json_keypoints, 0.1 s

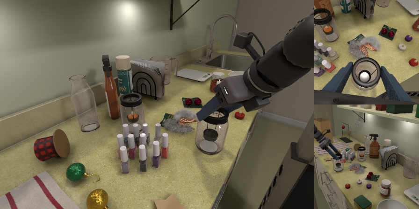R 261 -388 134, -36 -50 -79, -81 59 -1, 75. Camera 682 -297 388, -72 -49 -49, -56 83 -1
{"arm": {"points": [304.2, -327.7, 228.1, 300.0, -415.9, 133.9, 223.0, -360.1, 133.2]}}

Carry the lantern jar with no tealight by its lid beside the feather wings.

{"arm": {"points": [304.0, -327.5, 227.4, 295.7, -412.8, 133.2, 226.8, -362.8, 132.5]}}
